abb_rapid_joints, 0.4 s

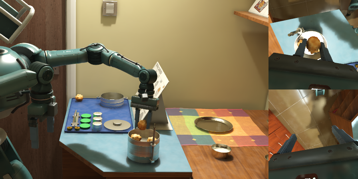R joints 121 68 -101 128 -70 96 -120, 332 -259 275, 1 1 -100, 0 100 1, 110. L joints 100 26 -110 61 115 -77 111, 590 174 165, -3 -17 -99, -99 15 0, 40. Torso joints 378. Base. Camera 786 -1288 797, -15 94 -31, 98 18 5
T_ROB_R: MoveAbsJ [121.3,67.9,-101.2,128.0,-69.9,96.4,-119.9], vmax, fine, tool0;
T_ROB_R: g_MoveTo 110.0;
T_ROB_L: MoveAbsJ [99.6,26.3,-110.1,61.0,114.8,-77.0,111.3], vmax, fine, tool0;
T_ROB_L: g_MoveTo 39.6;
Set_torso [378.1];
Set_base [0.0,0.0,0.0];

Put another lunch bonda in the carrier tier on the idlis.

T_ROB_R: MoveAbsJ [121.3,67.9,-101.2,128.0,-69.9,96.5,-119.9], vmax, fine, tool0;
T_ROB_L: MoveAbsJ [92.6,25.3,-112.4,59.1,113.4,-69.4,109.5], vmax, fine, tool0;
T_ROB_L: g_MoveTo 38.2;
Set_base [-0.3,0.0,0.0];
